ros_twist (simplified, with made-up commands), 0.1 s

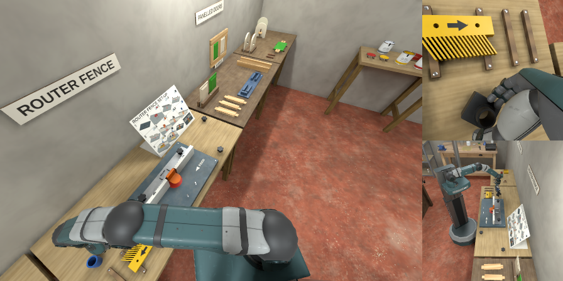R 229 597 71, 60 -1 -80, -80 0 -60, 49, tips 15 15 124, 21 79 125, 4 79 125. Base. Camera 15 160 925, 62 -11 -78, -17 -99 0

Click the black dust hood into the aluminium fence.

twist: {linear: {x: 0.005, y: 0.000, z: -0.017}, angular: {x: 0.00, y: 0.00, z: 0.00}}
gripper: {position: 0.039}
thumb: {thumb_x: 0.000, thumb_y: 0.025, thumb_z: 0.000}
index: {index_x: 0.000, index_y: -0.025, index_z: 0.000}
middle: {middle_x: 0.000, middle_y: -0.025, middle_z: 0.000}
cmd_vel: {linear: {x: 0.000, y: 0.000}, angular: {z: 0.00}}
